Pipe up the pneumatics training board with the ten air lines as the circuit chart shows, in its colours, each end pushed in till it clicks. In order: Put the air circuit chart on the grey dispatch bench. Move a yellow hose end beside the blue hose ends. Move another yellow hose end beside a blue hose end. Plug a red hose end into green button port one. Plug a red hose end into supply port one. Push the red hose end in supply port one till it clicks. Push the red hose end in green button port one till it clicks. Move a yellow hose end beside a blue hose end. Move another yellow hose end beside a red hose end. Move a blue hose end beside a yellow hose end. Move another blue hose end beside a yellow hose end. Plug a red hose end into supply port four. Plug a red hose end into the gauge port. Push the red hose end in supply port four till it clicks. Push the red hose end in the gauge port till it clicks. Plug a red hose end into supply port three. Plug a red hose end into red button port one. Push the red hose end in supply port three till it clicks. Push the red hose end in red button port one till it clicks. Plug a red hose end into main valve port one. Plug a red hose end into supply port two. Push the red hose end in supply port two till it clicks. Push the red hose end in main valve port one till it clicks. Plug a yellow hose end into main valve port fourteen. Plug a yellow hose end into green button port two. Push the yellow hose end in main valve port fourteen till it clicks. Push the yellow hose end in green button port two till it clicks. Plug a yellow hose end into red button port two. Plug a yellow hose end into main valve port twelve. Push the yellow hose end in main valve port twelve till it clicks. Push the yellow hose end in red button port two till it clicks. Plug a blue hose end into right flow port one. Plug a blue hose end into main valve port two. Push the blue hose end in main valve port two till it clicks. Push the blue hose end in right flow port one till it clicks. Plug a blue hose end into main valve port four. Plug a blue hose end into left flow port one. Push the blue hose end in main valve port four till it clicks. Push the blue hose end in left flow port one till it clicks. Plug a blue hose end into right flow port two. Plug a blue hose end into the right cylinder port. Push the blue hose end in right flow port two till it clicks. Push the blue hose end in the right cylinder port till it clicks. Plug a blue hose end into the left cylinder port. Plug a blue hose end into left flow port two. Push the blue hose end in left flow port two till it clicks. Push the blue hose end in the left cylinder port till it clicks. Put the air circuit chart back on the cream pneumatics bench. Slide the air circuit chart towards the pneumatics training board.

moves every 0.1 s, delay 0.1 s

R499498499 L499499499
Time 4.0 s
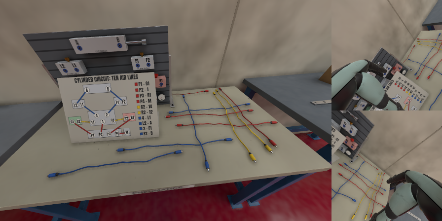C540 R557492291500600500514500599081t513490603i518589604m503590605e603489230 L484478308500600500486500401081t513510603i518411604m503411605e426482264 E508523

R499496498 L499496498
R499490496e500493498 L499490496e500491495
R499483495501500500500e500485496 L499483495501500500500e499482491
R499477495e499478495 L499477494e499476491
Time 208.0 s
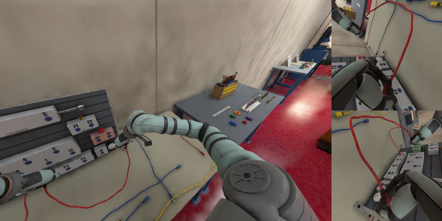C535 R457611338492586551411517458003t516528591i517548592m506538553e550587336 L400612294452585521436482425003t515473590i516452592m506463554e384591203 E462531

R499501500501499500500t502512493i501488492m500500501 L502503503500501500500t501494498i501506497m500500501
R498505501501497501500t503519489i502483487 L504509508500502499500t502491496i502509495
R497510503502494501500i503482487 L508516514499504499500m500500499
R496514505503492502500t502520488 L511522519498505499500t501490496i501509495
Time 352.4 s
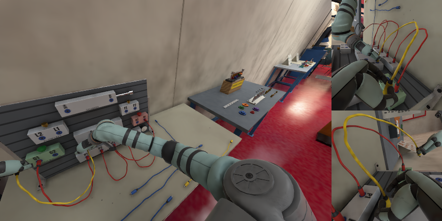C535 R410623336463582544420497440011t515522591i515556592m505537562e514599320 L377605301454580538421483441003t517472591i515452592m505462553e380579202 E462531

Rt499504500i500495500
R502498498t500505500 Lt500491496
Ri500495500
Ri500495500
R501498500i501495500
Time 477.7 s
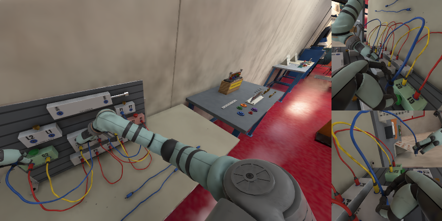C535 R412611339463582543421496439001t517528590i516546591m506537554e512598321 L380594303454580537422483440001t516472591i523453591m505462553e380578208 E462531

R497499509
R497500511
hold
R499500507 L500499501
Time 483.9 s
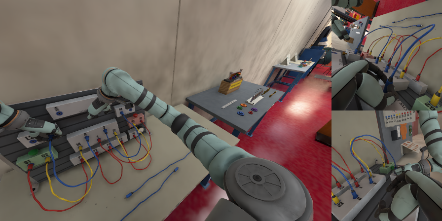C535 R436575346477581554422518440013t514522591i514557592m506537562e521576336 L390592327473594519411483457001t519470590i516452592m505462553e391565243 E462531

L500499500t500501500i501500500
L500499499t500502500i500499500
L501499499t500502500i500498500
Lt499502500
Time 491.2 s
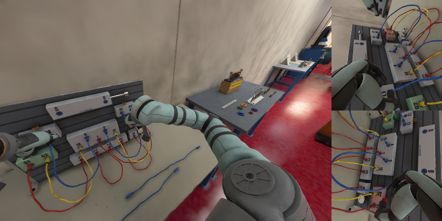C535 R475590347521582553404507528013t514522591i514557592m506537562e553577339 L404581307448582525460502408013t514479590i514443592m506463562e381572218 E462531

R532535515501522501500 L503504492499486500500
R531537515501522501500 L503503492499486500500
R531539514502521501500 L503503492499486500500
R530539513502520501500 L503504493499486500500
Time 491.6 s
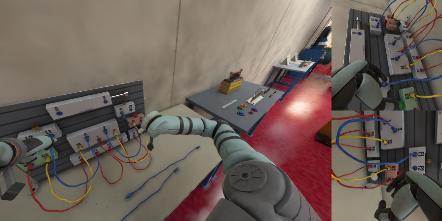C535 R492608355537582543422503562013t514522591i514557592m506537562e567585333 L405584303444582511482502402013t514479590i514443592m506463562e381570221 E462531

R528537512502519501500 L503504493499488500500
R524531511502517501500 L502502493500489500500
R518523507501512501500 L501501494500491500500
R511514504501507500500 L501501496499495500500
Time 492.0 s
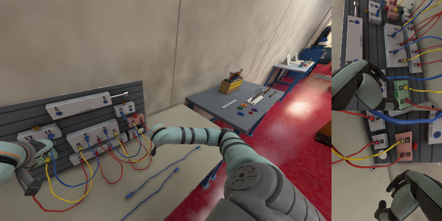C535 R504624360546582533441501581013t514522591i514557592m506537562e572591329 L406586300443582501501501400013t514479590i514443592m506463562e382568224 E462531

R506506502501504500500
L501499498500499500500
hold
hold
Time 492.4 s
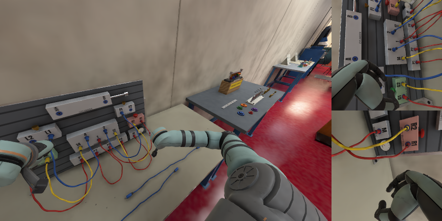C535 R506627361548582531445500584013t514522591i514557592m506537562e572592328 L406586299443582498504501400013t514479590i514443592m506463562e382567225 E462531

hold
hold
R499498498
hold
hold
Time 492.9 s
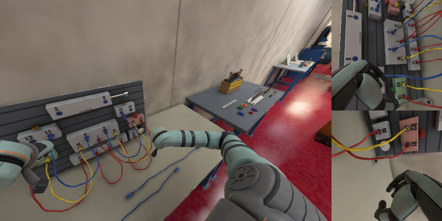C535 R506627361548582531445500584013t514522591i514557592m506537562e572592328 L406586299443582498504501400013t514479590i514443592m506463562e382568225 E462531

R500498499
L500498499
R500498499
B500497500
B499487500
B497473500
B496461500
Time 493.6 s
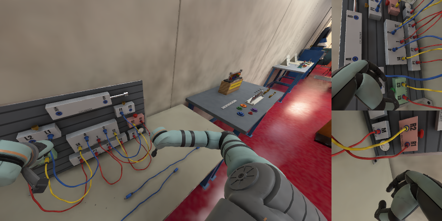C534 R507626361548582532445500584013t514522591i514557592m506537562e576592331 L407587300444583499504501400013t514479590i514443592m506463562e386568228 E462531

B495451500
B494444500
B494441500
B494442500
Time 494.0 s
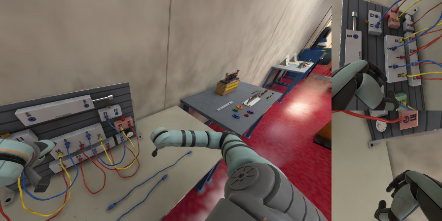C535 R506627361548582531445500584013t514522591i514557592m506537562e575592330 L406586299443582498504500400013t514479590i514443592m506463562e385567227 E462531

B494448500
B495456499
B497466499
B498479500
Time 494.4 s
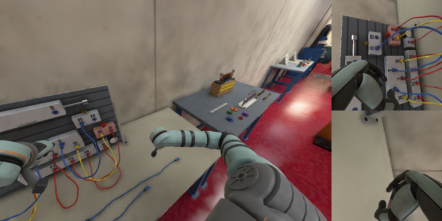C535 R505627361548582531445500584013t514522591i514557592m506537562e571592328 L405586299443582498504500400013t514479590i514443592m506463562e382568224 E462531

hold
hold
hold
hold
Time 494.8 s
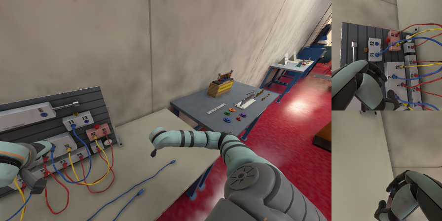C535 R505626360548582531445500584013t514522591i514557592m506537562e570592328 L405586299443582498504501400013t514479590i514443592m506463562e381568223 E462531

hold
hold
hold
hold
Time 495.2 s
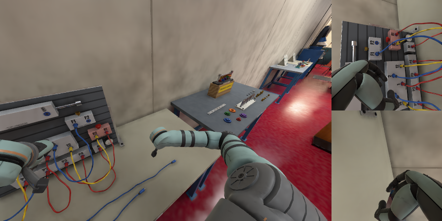C535 R505627361548582531445500584013t514522591i514557592m506537562e572592328 L406586299443582498504500400013t514479590i514443592m506463562e382567225 E462531

hold
R501500497 L501504495500498500500
R504502495 L504511492500495500500
R507505493 L508521487500491500500
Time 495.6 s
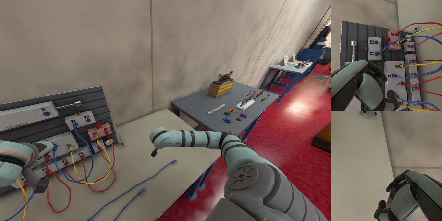C535 R506627361548582531445500584013t514522591i514557592m506537562e573592328 L407588298443582497506500400013t514479590i514443592m506463562e383568225 E462531

R509508491500501500500 L511530483500488500500
R510510488 L512536480500485500500
R511511487 L513540477500483500500
R511511487 L514541477500483500500e506498513
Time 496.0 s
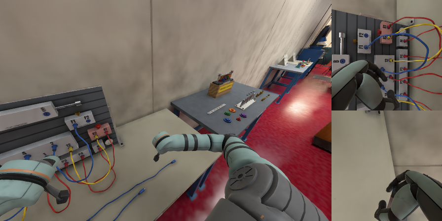C535 R510631356548582531446500584013t514522591i514557592m506537562e577594325 L411602290445582486526501403013t514479590i514443592m506463562e385574227 E462531

R511511487500501500500 L514541477499484500500e506481520
R511512488 L514540477499484499500e508476525
R512512488500501500500 L513540477500485499500e513480528
R511512488 L511540479500488499500e515489526
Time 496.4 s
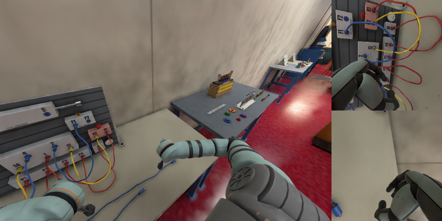C535 R514637352548582531447499585013t514522591i514557592m506537562e580595322 L416619281449582474546500411013t514479590i514443592m506463562e387567234 E462531

R510513489 L509539482500491499500
R509514489 L507538486500494499500
R507515490 L505534491
R506515492500501500500 L502530495500499500500
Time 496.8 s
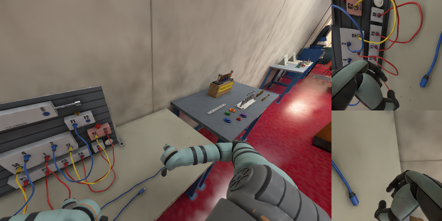C535 R519644347548582531447500585013t514522591i514557592m506537562e584596318 L421639273453582467558501419013t514479590i514443592m506463562e393572242 E462531

R506513493e501502497 L501525498
R504509495e501500499 L501517499500500499500
R502505496e500500499 L501510499
R501502497 L500504499
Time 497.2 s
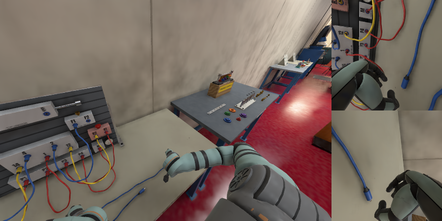C535 R521649345549582530448499585013t514522591i514557592m506537562e585597317 L421649273454582466559500419013t514479590i514443592m506463562e395578241 E462531

hold
hold
hold
R500502499 L500503499
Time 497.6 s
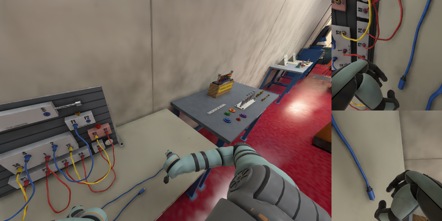C535 R521650344549582530448500585013t514522591i514557592m506537562e585597317 L421650273454582466559500419013t514479590i514443592m506463562e395579241 E462531

R500506499 L499507499500499500500
R499511499500501499500 L499511500500498500500
R499514499 L500514500
R499513499 L500514499
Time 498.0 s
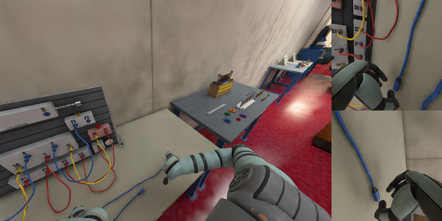C535 R521655345550582530449500586013t514522591i514557592m506537562e584600316 L421656273455582465560500420013t514479590i514443592m506463562e396583240 E462531

R500510499 L500511499
R500506499 L500507499
R500504499 L500503499
L500501499500499500500
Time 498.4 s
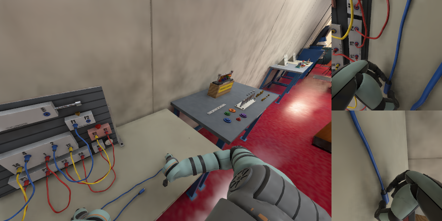C535 R521659345550582530449500586013t514522591i514557592m506537562e583601316 L421659274454582465560500420013t514479590i514443591m506463562e397585240 E462531

hold
L500500499500500500500
hold
R500499499t500503500i500497500 Lt500497500i500502500
R500498499t501505500i501495500 Lt501495500i501505500
R500497499i501495500 L500499498
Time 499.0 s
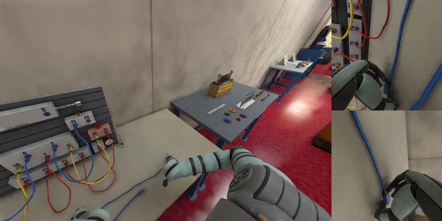C535 R521659345550582530448500586012t514522591i514557592m506537562e583601316 L420659274454582465561500420013t514478590i514443591m506463562e397586240 E462531

Rt500503500i500495500 L500498498
Ri501495500 Li500504500
Rt500501500i501495500 Lt500499500i500504500
Rt500502500i501495500 Lt500498500i500504500
